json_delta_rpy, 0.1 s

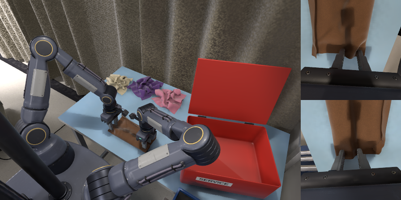R 364 -156 29, -6 -1 -100, 100 1 -6, 30. L 359 57 28, -6 0 -100, -100 0 6, 30. Base. Camera -55 -451 868, 58 38 -72, 55 -84 0

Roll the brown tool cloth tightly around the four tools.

{"right": {"position": {"x": 0.2, "y": -0.4, "z": -2.3}}, "left": {"position": {"x": 0.3, "y": 0.6, "z": -2.0}}}
